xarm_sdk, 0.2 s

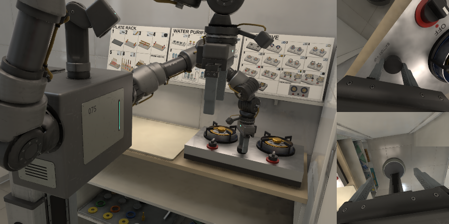R 450 -77 479, 0 0 -100, 0 -100 0, 110. L 495 570 109, 0 0 -100, -37 93 0, 45. Base. Camera 542 -656 631, -31 90 -30, 94 34 5
right.set_servo_cartesian([449.6, -76.8, 479.1, -180.0, -0.1, 0.0])
right.set_gripper_position(850)
left.set_servo_cartesian([494.7, 570.3, 108.7, -179.8, 0.0, -158.2])
left.set_gripper_position(351)
base.move(0.0, 0.0, 0.0)

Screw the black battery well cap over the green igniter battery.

right.set_servo_cartesian([450.2, -76.4, 478.9, -180.0, 0.0, 0.0])
left.set_servo_cartesian([495.0, 571.3, 107.4, -180.3, 0.1, -188.2])
left.set_gripper_position(277)
base.move(0.1, -0.1, 0.0)
